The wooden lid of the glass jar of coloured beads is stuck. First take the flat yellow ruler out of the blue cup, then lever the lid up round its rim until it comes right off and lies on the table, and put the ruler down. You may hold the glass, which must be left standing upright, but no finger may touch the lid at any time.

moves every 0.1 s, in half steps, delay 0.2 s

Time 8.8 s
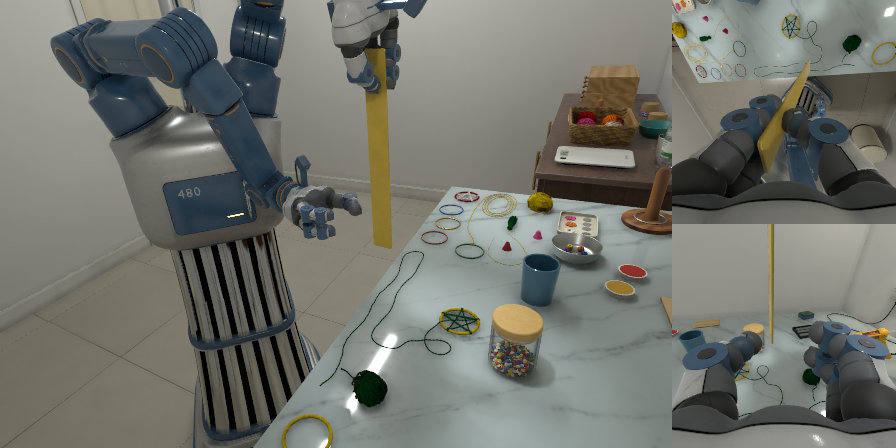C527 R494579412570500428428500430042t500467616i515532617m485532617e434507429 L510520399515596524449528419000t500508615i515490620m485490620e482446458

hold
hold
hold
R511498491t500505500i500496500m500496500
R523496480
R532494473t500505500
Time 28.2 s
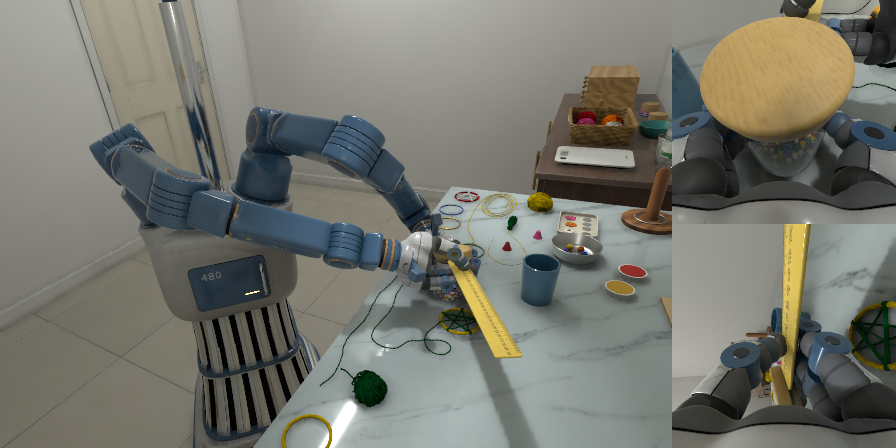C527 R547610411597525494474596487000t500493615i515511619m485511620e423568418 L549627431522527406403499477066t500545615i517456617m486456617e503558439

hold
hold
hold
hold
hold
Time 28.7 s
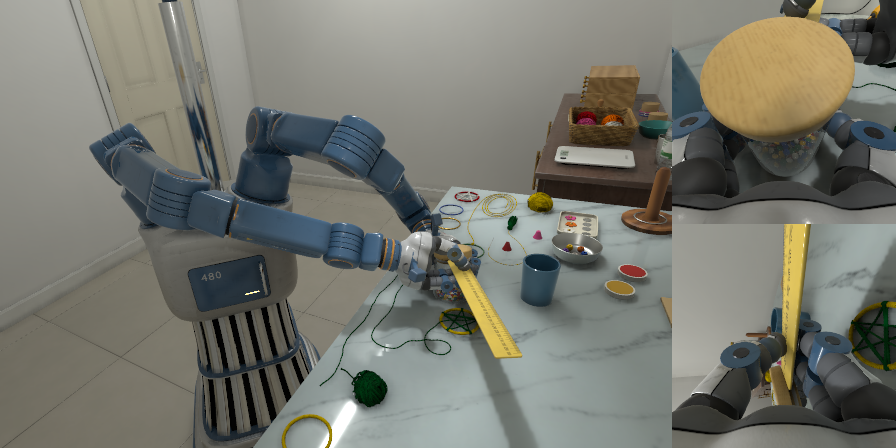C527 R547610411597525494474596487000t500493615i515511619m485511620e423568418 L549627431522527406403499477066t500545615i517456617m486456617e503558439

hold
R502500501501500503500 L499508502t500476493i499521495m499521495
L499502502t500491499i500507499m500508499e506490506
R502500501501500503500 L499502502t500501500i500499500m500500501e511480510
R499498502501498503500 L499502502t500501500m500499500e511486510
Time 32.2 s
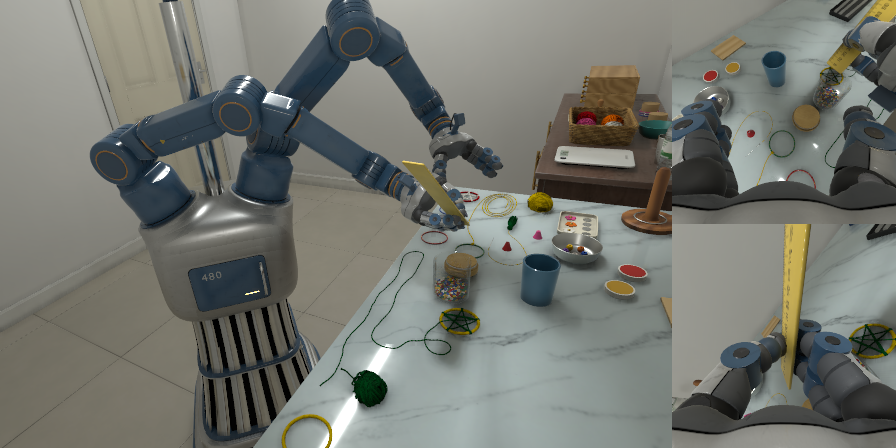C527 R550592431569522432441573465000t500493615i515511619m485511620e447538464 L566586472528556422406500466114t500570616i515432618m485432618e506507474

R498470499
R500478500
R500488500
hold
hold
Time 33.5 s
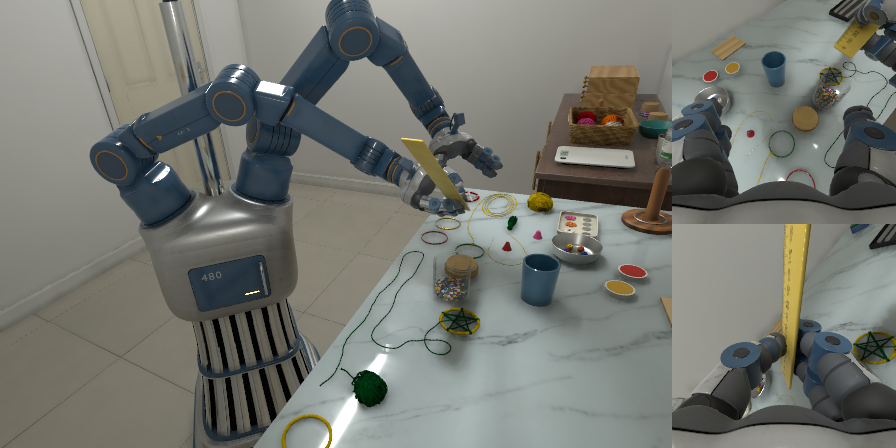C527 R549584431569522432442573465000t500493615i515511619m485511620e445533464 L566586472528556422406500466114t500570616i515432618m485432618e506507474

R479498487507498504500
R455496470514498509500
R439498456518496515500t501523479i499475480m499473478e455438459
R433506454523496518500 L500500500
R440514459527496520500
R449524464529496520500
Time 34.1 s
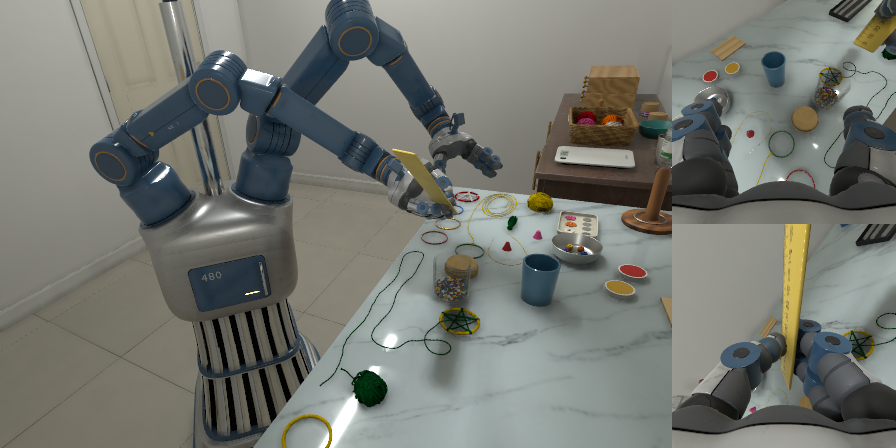C527 R541584425569533435437572470000t500493615i515511619m485511620e439524458 L566586472528556422406500466114t500570616i515432618m485432618e506507474

R456530468528496522500
R460532474527496522500 L498500499
R462532475527496520500 L494508494498504499500
R461534472529496520500 L488516485498506499500
R463534473527496520500 L482524477497506501500
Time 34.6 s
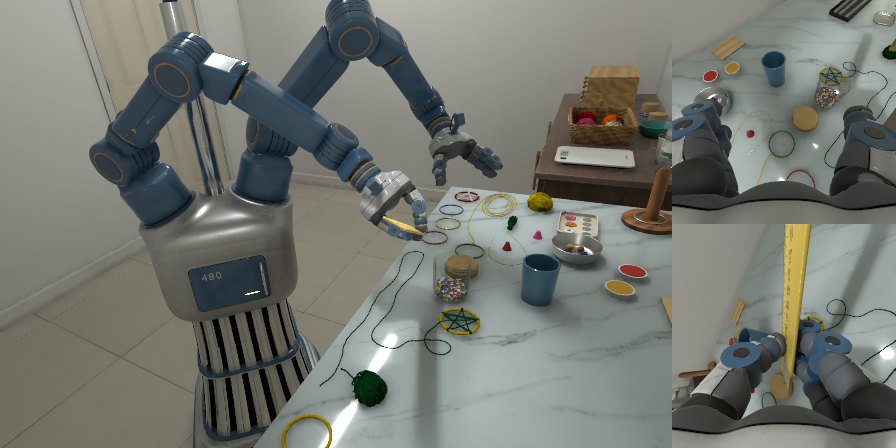C527 R527591415562561450425564485000t500493615i515511619m485511620e428516446 L566586472528556422406500466114t500570616i515432618m485432618e506507474

R466536476527494520500 L477528473497508501500
R474544483529494520500 L475530473498510499500
R482550490529494520500 L476532471498510499500
R494560498527494522500 L478532471498510499500
R504566506527496522500 L478530471496510499500e507524479
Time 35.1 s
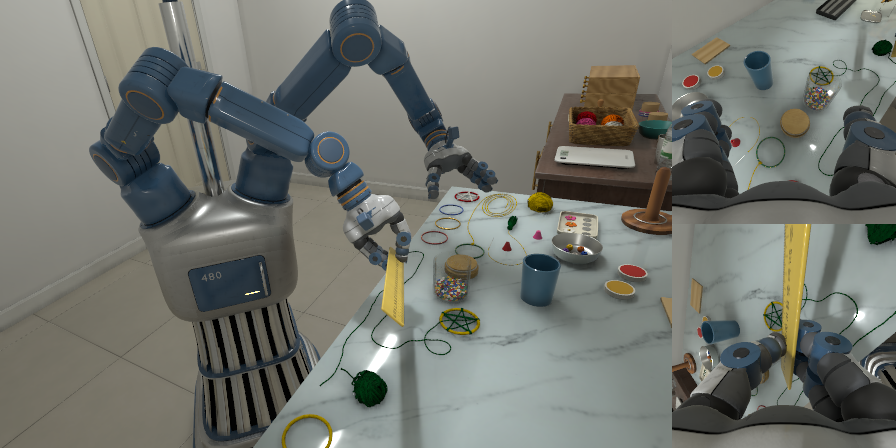C527 R518601409550582472414551498000t500493615i515511619m485511620e421523430 L561593466522555419404499473114t500570616i515432618m485432618e507510472

R508572509525496519500 L476530471496510499500
R508572509522496516500 L476532471498510499500
R506562506515496511500 L475530473498510499500
R504550506508498507500 L475530473497510501500
R501540503 L477530473497510501500
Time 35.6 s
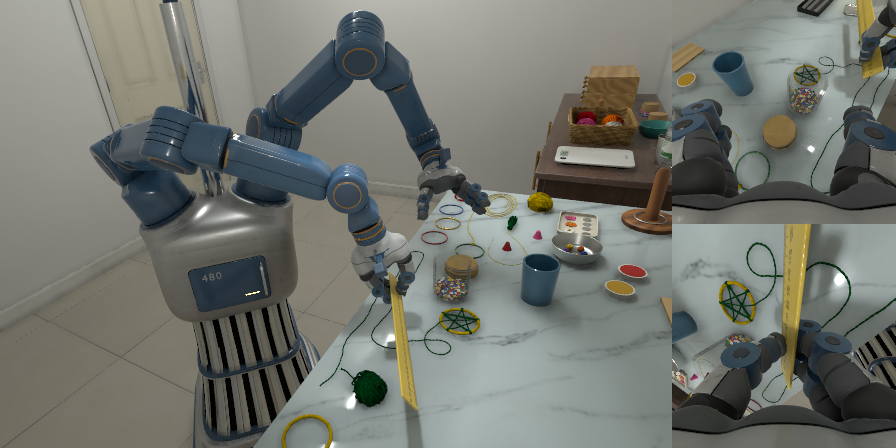C527 R518619409534594497406534505000t500493615i515511619m485511620e427546424 L554602457515552416401500483114t500570616i515432618m485432618e509516467

R500534500500500500500 L479530474498508499500
R500526500 L482522479498506499500
R500516500 L488514485498506499500
R500506500500500500500 L494506494
Le499506491
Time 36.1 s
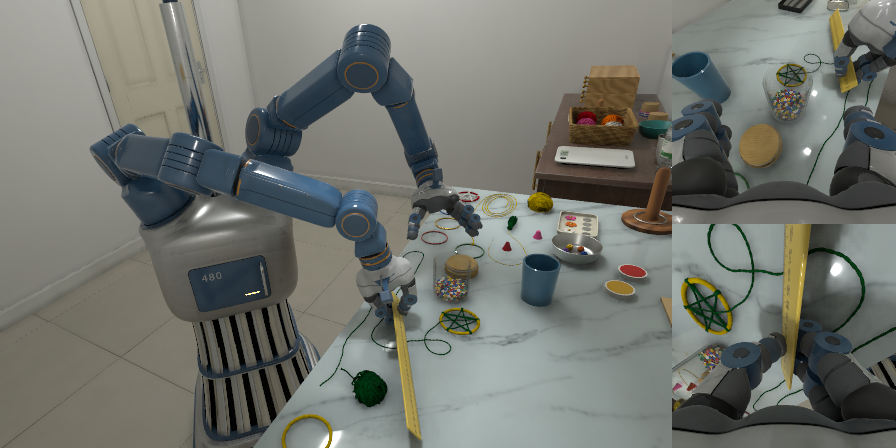C527 R519631410531595501405531505000t500493615i515511619m485511620e430555425 L548610450507551414400499491114t500570616i515432618m485432618e511521463

hold
L500500500
Rt501518486i499480486m499478484 L501502498t500498500i500502500m500502500
Rt500507496i500492496m500492496 L501506490t500495500i500504500m500504500
Rt500499500i500501499m500501499 L501514479i500504500
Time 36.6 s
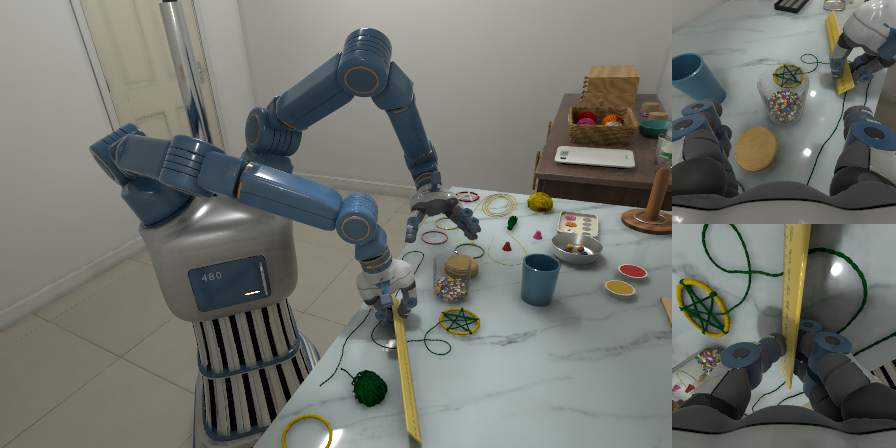C527 R519632410531595501405531505000t500493615i515511619m485511620e430556425 L548611449506550414400500493114t500570616i515432618m485432618e511523462

R498496499i500503499m500504499 L500520468t500496499i500504499m500504499
R497494501t500498499i500504499m500504499 L502524463t500496499i500504499m500504499
R496494501t500498499i500503498m500503498 L503528461t500496500i500504500m500504500
R494494500t500492500i500505498m500505498 L503528461t500495500i500505500m500505500
R491494501t500485500i500510498m500510498 L503528461t500495500i500505500m500505500
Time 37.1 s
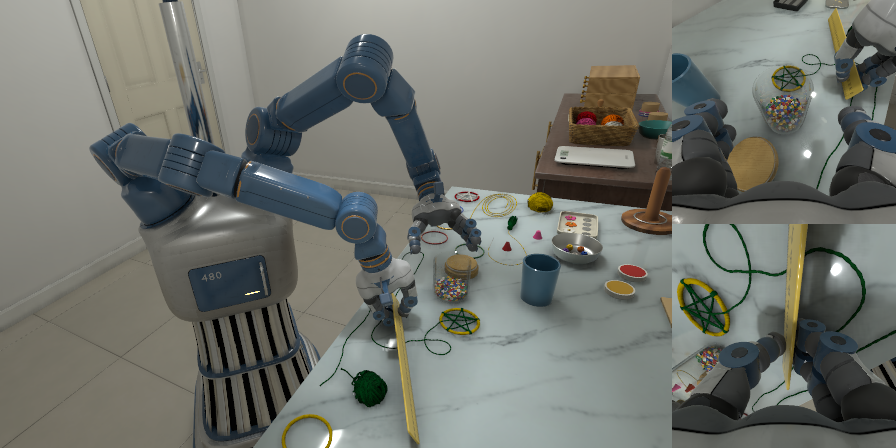C527 R519631410531595501405531505001t500491616i515514619m485515619e430555425 L548616442506550414400499493103t500564616i515438617m485438618e511526459

R491496501t500482500i500515499m500514499 L500524462t500495500i500505500m500505500e491522476
R489496501t500480500i500518500m500518500 L501518473t500495500i500505500m500505500
R487494500t500480500i500520500m500520500 L500512481t500495500i500505500m500505500
R489492501t500484500 L501506492t500495500i500505500m500505500
R489490503i500509500m500509500 Lt500495500i500505500m500505500
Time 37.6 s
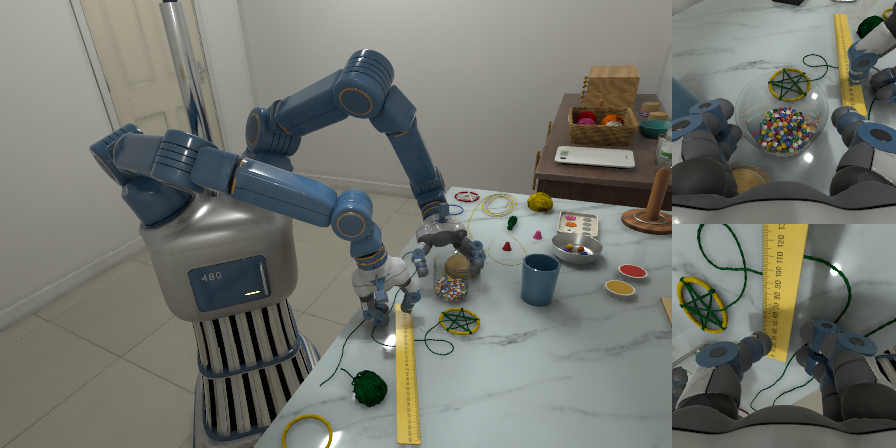C527 R516630410531595501405531505029t500474615i515526617m485526617e428553423 L549623432506550414400500493090t500557616i515444617m485444617e510532454

R489474503 L500500500t500495500i500505500m500505500
R487454500 Lt500495500i500505500m500505500
R481434500 Lt500495500i500505500m500505500
R472424503 L499498502t500495500i500505500m500505500
R460424506 Lt500495500i500505500m500505500
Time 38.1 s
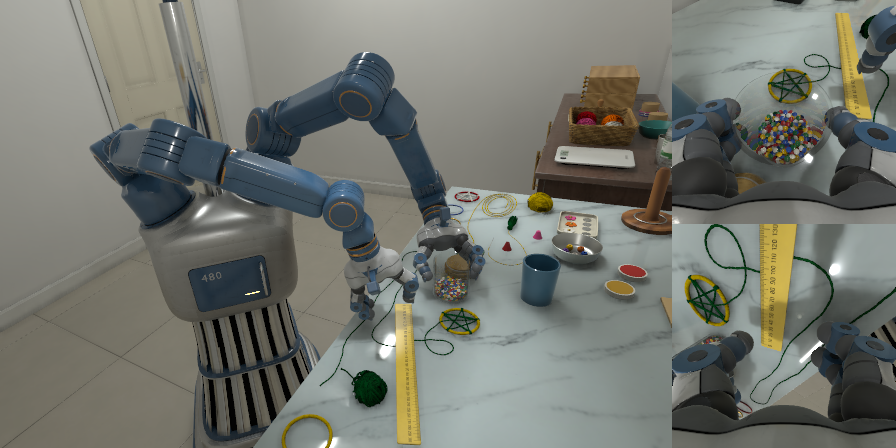C527 R513624410531595501405531505059t500459616i515540617m485540617e424547421 L549624431506550414400500493077t500550616i515451617m485451617e510532453

R454428506e452434492 Lt500495500i500505500m500501500
R447432506e447434495 Lt500495500m500504500
R443434506 Lt500483497i500514498m500514498
R442434508 Lt500472491i500523495m500524495
R445436507 Lt500469488i500526493m500526493
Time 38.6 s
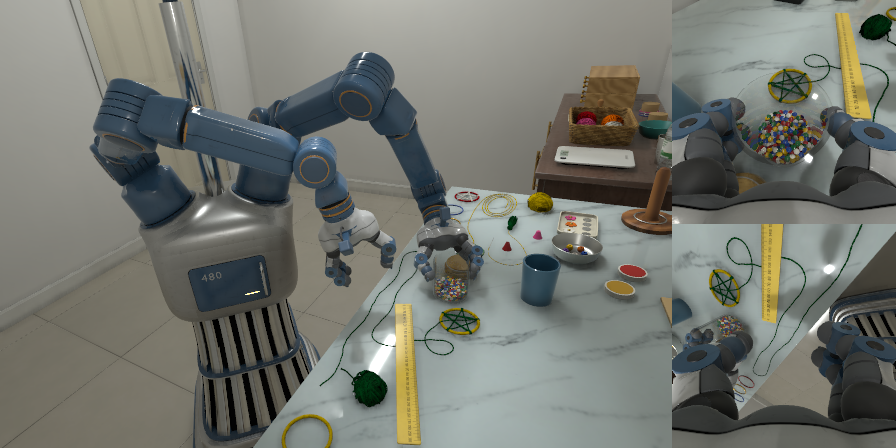C527 R502603411531595501405531505059t500458616i515540617m485540617e411529419 L549624431506550414400500493069t500546616i515455617m485453617e510532453

R454450506 Lt500469487i500527492m500528492
R467464504 Lt500470488
R484480503
hold
hold
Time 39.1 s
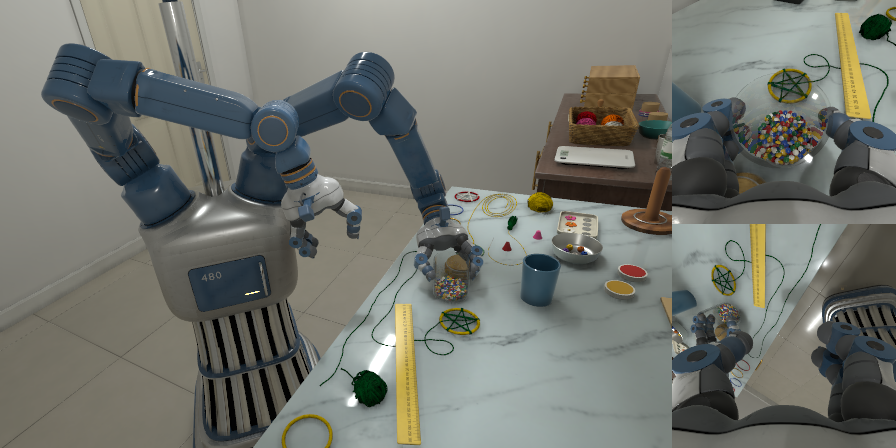C527 R489589413531595501405531505059t500458615i515540617m485540617e397517419 L549624431506550414400500493065t500543615i515456617m484455617e510532453

hold
L500484500
L501470496
L505460479500498500500
L511458461500494500500
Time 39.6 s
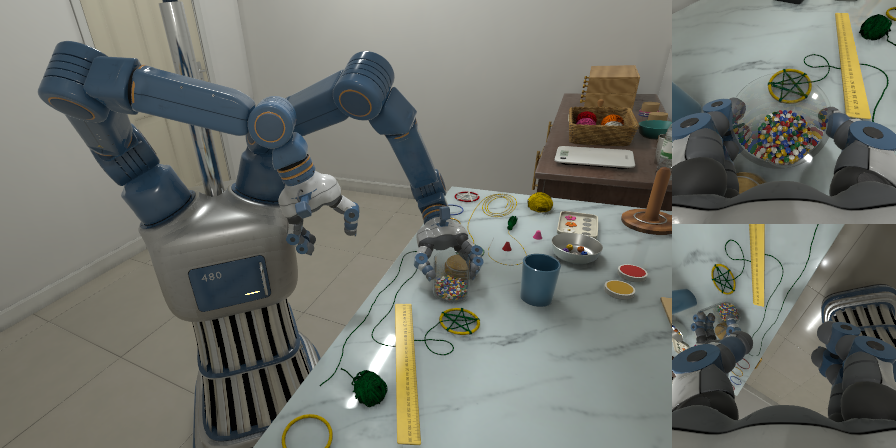C527 R488588413531595501405531505059t500458615i515540617m485540617e397516419 L549623431506550414400500492065t500543615i515456617m484455617e509531453

L517472438500492500500e469480485
L521488418500490500500e471500473
L522498410500488500500e474508472
L522498408498486499500e477510473
L524498411500486500500e479514474
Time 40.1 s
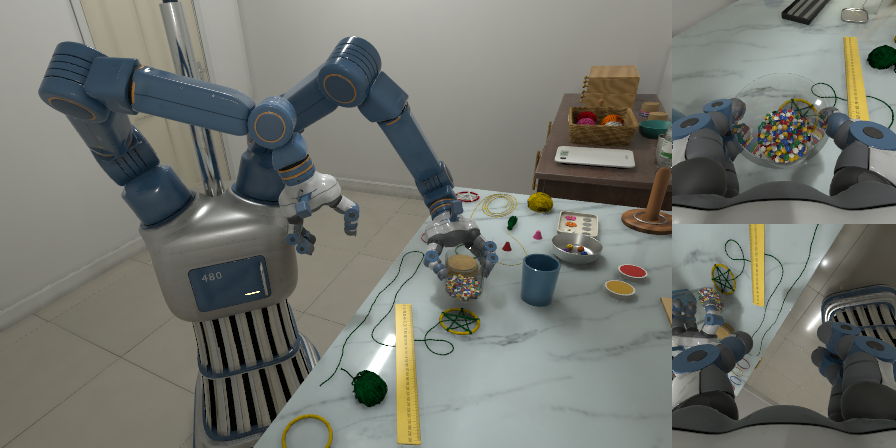C527 R488588413531595501405531505059t500458615i515540617m485540617e397516419 L553615417511551414401499487065t500543615i515456617m484455617e503525451

L524498409500488500500e479518474
L524500411501488498500
L520500414501488498500m502528492
L516510434500490500500
L511522455498492499500
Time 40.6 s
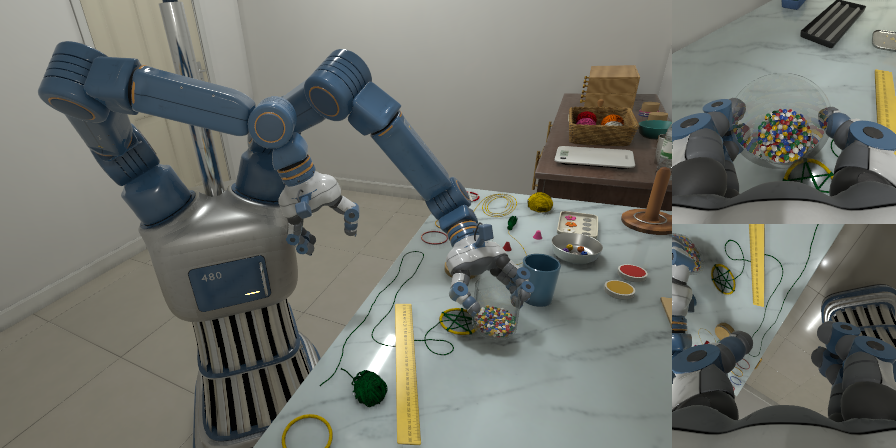C527 R488588413531595501405531505059t500458615i515540617m485540617e397516419 L559615392521551416403500475065t500543615i515456617m484455617e497530444

L508530477e499538483
L503532492
L500524500
L499514502500500500500
hold
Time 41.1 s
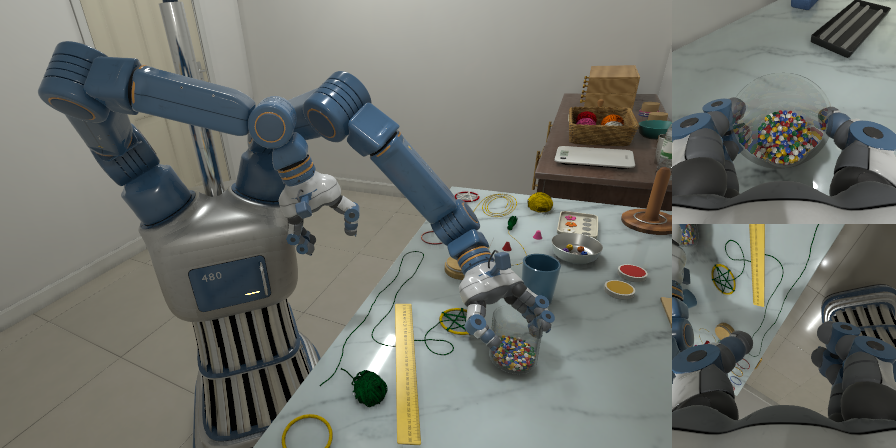C527 R488588413531595501405531505059t500458615i515540617m485540617e397516419 L562622380526550417405500470065t500543615i515456617m485455617e497539439

L499500502
hold
hold
Lt500482496i499516497m500517497
L499498502t500498500i500502500m500502500
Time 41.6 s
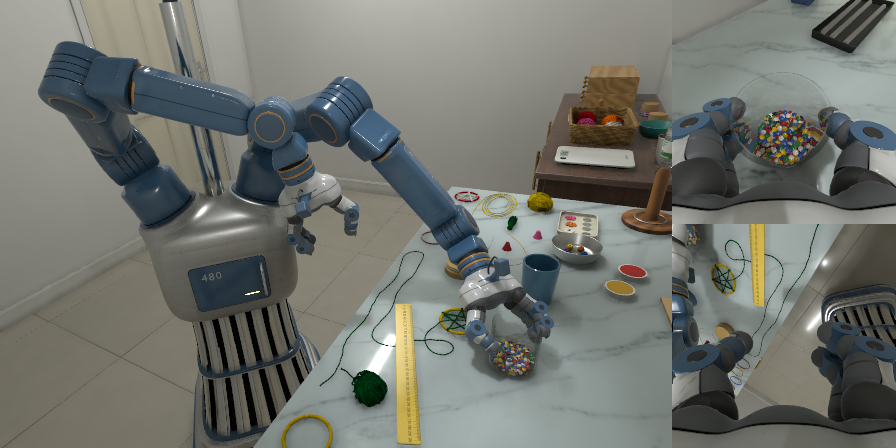C527 R488588413531595501405531505059t500458615i515540617m485540617e397516419 L562624380526550417405500470065t500543615i516456617m485454617e497540439

Lt500501500i500499500m500499500
Lt500501500i500499500m500499500
L500496500t500501500i500499500m500498500
L499494502t500502500i500498500m500498500
L495486515t500509500i500493500m500492500
L489476532t500516500i500485500m500487500
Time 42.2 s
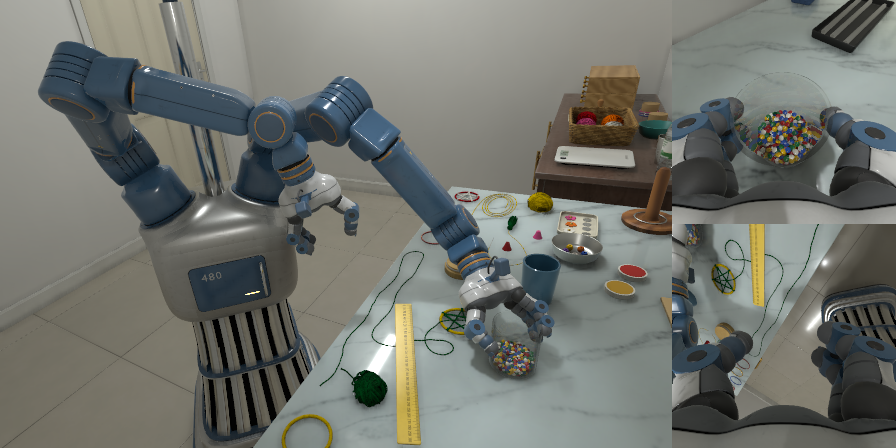C527 R488588413531595501405531505059t500458615i515540617m485540617e397516419 L562624380526550418405500470070t500546615i516453617m485452617e497540439

L485464545t500518500i500480499m500484500
L482452553t500515500i500485499m500487500e487444519
L484438554i500493500m500493500e483436524
L483428551t500504500e483428532
L486418548e482422542
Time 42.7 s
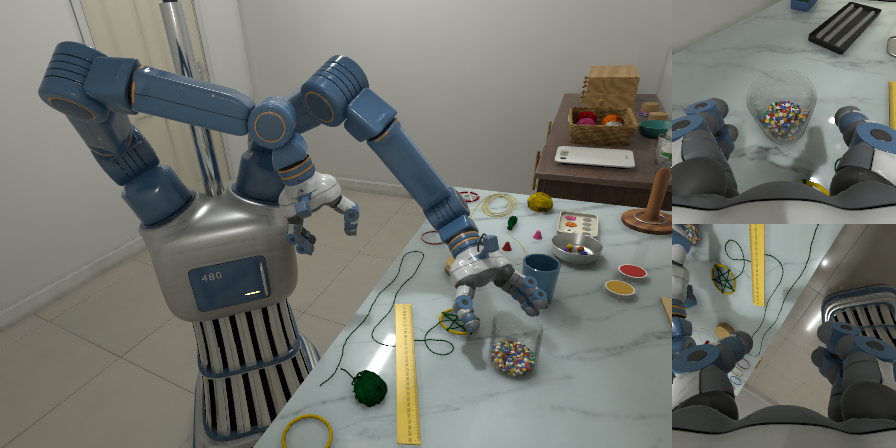C527 R488588413531595501405531505059t500458616i515540617m485540617e397516419 L559616389526550418405500470104t500563616i516436617m485437618e495530443

L488418542e482426547
L491434533e484442541
L495456521e488462530
L497478509
hold
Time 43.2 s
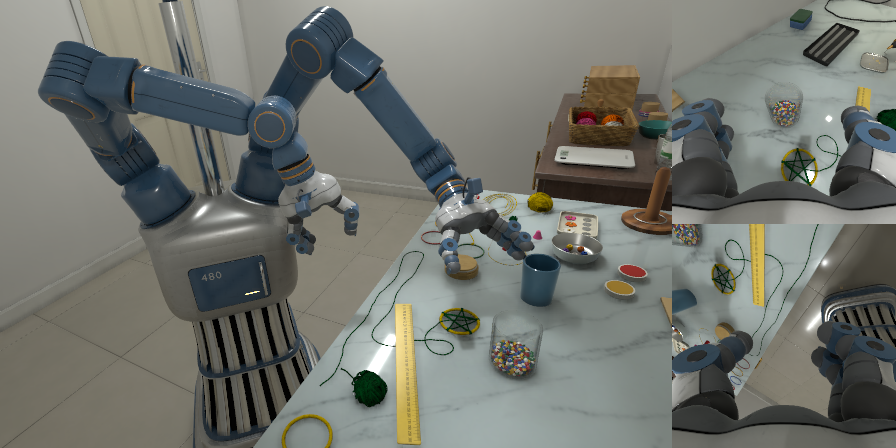C527 R488588413531595501405531505059t500458616i515540617m485540617e397516419 L556595402526550417405500470110t500567616i516434618m485434618e490510453

hold
hold
hold
hold
hold
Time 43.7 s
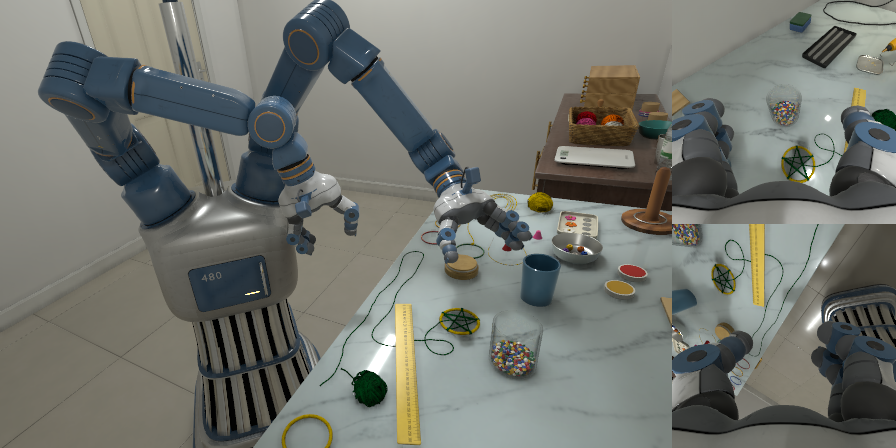C527 R488588413531595501405531505059t500458616i515540617m485540617e397516419 L555593403526550418405500470110t500567616i516434618m485434618e490508455

hold
hold
hold
hold
hold
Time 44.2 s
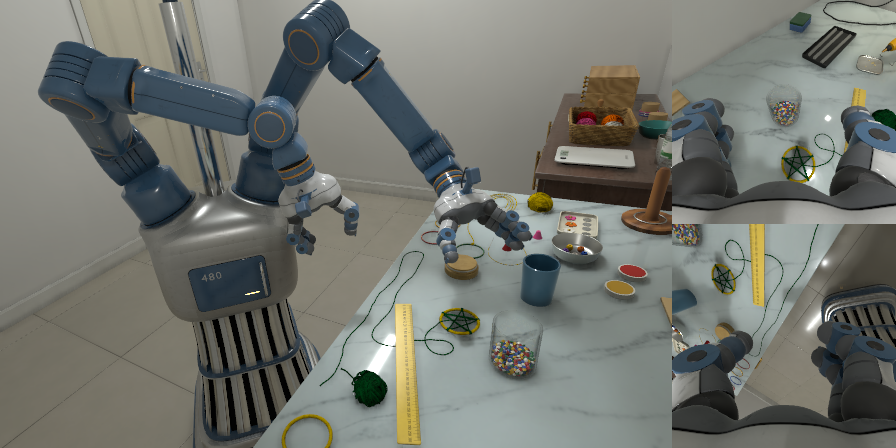C527 R488588413531595501405531505059t500458615i515540617m485540617e397516419 L555593403526550417405500470110t500567616i516434618m485434618e490508455

done
